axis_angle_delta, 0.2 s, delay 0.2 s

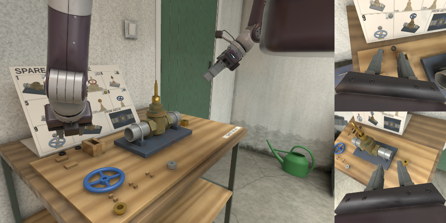R 397 -185 234, 59 40 -70, 56 -83 0, 35. L 575 264 98, 69 -28 -67, -37 -93 0, 38. Base. Camera 46 492 297, 60 -75 -26, -78 -63 2

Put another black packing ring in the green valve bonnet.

right position: -0.7 -1.6 0.1; rotation: -0.19 0.04 -0.98 2.6
left position: 4.1 1.3 -2.9; rotation: -0.08 -0.35 0.93 2.7
base: 0.0 0.0 0.0
